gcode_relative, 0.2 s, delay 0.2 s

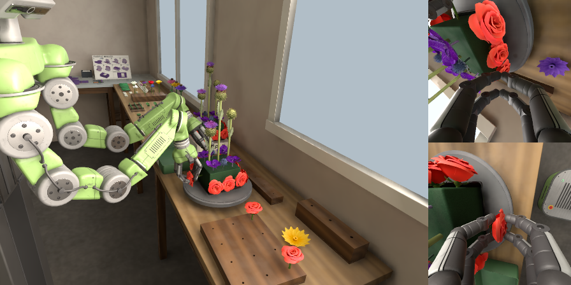R 538 61 955, 22 5 -97, -96 -18 -22, 13, tips 19 -13 146, 18 16 146, -18 14 146, -18 -12 146. L 651 223 1014, 54 -47 -70, 3 84 -54, 0, tips 18 8 146, 18 -5 146, -18 -6 146, -18 7 146. Base. Camera 355 -890 1530, 26 88 -40, 96 -26 4

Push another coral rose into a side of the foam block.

T1 G91 G1 X-1.6 Y-1.5 Z5.4 A6.0 B-11.0 C-1.5 S20.8
T1 M100 (thumb) 0.1 -4.6 0.2
T1 M100 (index) 0.0 3.7 0.2
T1 M100 (middle) 0.0 3.9 0.3
T1 M100 (ring) 0.0 -5.5 0.1
